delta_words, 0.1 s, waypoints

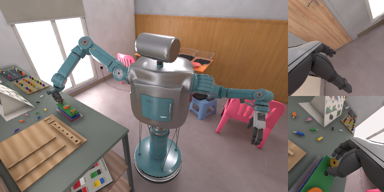R -618 593 833, 0 100 1, -81 0 59, 34, tips 15 22 124, 24 71 125, 6 72 125. L 585 627 538, 0 100 0, 31 0 95, 96, tips 15 12 123, 21 -106 124, 4 -106 125. Base. Camera 676, -1 56 83, 100 1 0

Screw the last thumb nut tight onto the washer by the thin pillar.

R right 0 ccw 22 open 1t500500500i500500500m501500500 L right 1 up 1 B500499500
